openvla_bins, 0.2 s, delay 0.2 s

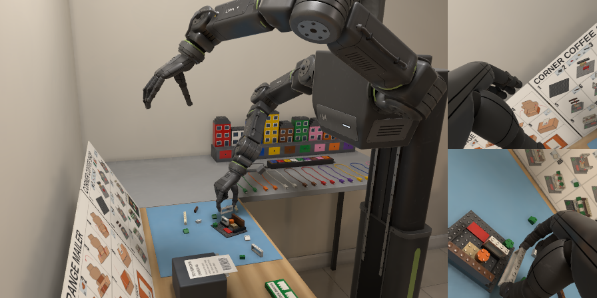R 8 191 1286, -1 96 29, -82 16 -56, 29, tips 12 11 104, 13 67 105, 5 37 53, -8 35 47, -18 35 43. L -131 -110 927, -1 96 29, 96 -7 27, 81, tips 13 10 103, 18 -89 104, 3 -90 105, -11 -90 102, -24 -88 86. Base. Camera 1412, 1 -96 -29

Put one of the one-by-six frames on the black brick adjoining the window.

128 129 128 127 131 127 42 128 128 128 128 128 128 128 128 128 128 128 128 128 128 128 128 128 128 128 128 128 255 128 128 128 128 128 128 128 128 128 128 128 128 128 128 128 128 128 128
